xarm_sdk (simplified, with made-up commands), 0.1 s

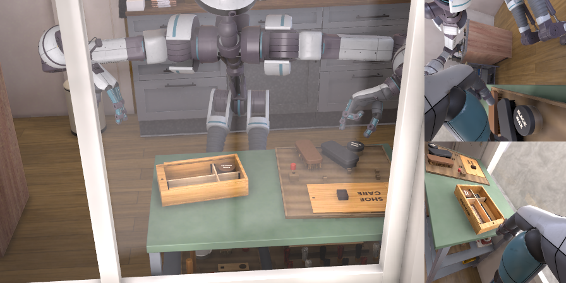R 661 -330 207, 0 1 -100, 58 82 0, 119, tips 21 -14 152, 30 130 154, 6 130 155. L 515 467 98, 58 -34 -74, 50 86 -1, 44, tips 21 -14 153, 21 -102 155, 8 -55 92. Camera 2318 293 1002, -87 -15 -47, -15 99 -4
right.set_servo_cartesian([660.9, -329.9, 206.6, 179.8, -0.3, 144.7])
right.set_gripper_position(850)
right.move_thumb(21.3, -13.6, 151.9)
right.move_index(29.9, 129.6, 153.6)
right.move_middle(5.8, 130.3, 154.5)
left.set_servo_cartesian([515.3, 467.2, 98.5, -179.3, 42.2, 150.2])
left.set_gripper_position(317)
left.move_thumb(21.4, -13.7, 153.1)
left.move_index(21.1, -102.2, 154.6)
left.move_middle(8.4, -54.8, 92.4)

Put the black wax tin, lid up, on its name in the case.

right.set_servo_cartesian([661.6, -330.0, 205.9, 179.9, -0.3, 144.7])
right.move_thumb(21.2, -13.5, 151.9)
right.move_index(30.0, 129.5, 153.6)
right.move_middle(5.7, 130.2, 154.5)
left.set_servo_cartesian([511.3, 476.6, 82.7, -179.6, 43.0, 149.9])
left.set_gripper_position(319)
left.move_thumb(21.5, -13.4, 153.1)
left.move_index(21.1, -102.4, 154.7)
left.move_middle(8.4, -54.8, 92.0)
